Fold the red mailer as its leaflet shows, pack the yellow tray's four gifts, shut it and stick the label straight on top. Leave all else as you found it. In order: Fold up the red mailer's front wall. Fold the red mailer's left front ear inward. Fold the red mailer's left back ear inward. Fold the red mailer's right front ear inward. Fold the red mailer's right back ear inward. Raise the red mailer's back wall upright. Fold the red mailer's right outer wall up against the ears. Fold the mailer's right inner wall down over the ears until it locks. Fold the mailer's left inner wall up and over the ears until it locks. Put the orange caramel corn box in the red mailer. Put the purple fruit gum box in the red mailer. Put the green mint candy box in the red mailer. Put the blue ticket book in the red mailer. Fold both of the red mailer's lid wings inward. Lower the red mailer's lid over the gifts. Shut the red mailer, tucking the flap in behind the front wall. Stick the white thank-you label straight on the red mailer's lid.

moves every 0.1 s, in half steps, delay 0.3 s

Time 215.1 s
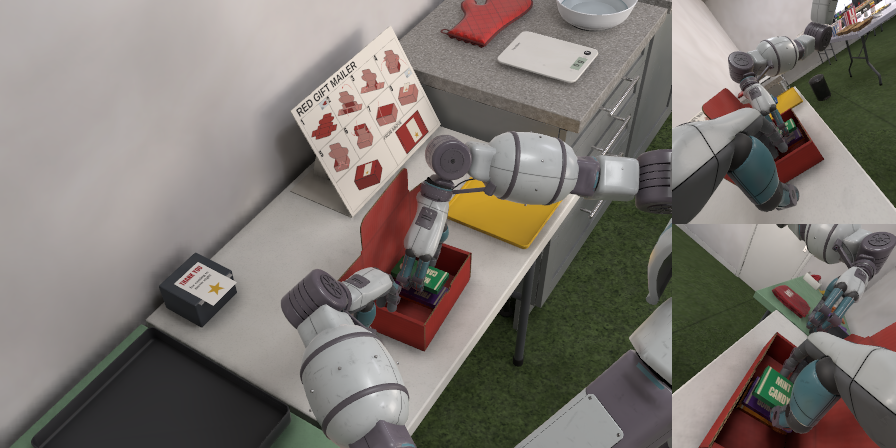C544 R520810535493600504448500415050t521523653i529593654m506593654e642773555 L494793494509598515447517417059t521482653i530402654m506402655e517752365

Rt500499500i500501500m500501500
hold
Ri500501500m500501500
Rt500499500i500501500m500501500
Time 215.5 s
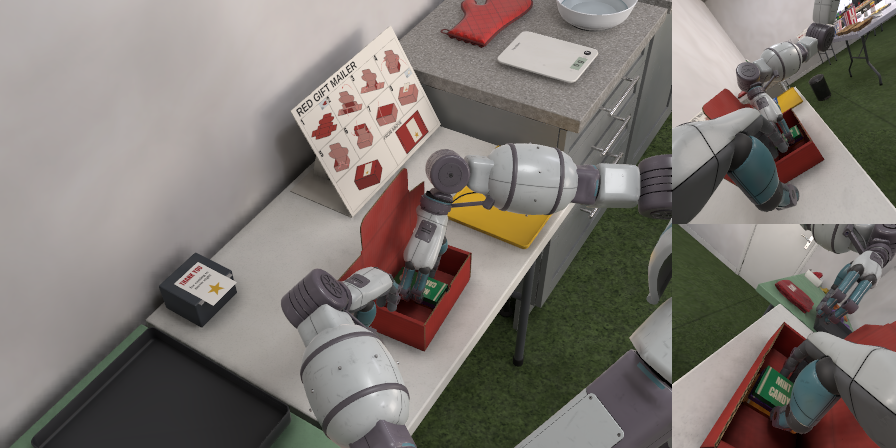C544 R520818535493600504448500415051t520522653i529593654m506593654e643774553 L494793494509598515447517417059t521482653i530402654m506402655e517752365

R500500500t500497500i500503500m500503500
Rt500494500i500506500m500506500
Rt501496500i500505500m500505500
Ri500502500m500502500
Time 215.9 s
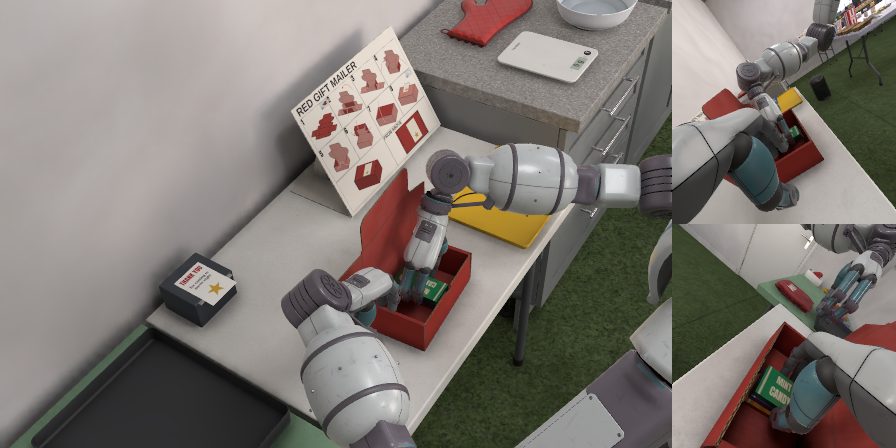C544 R520818535493600505448500415054t520521653i529595655m506595655e643774553 L494793494509598515447517417059t521482653i530402654m506402655e517752365

R500494500
R502466500
R504432499
R511408508500502500500
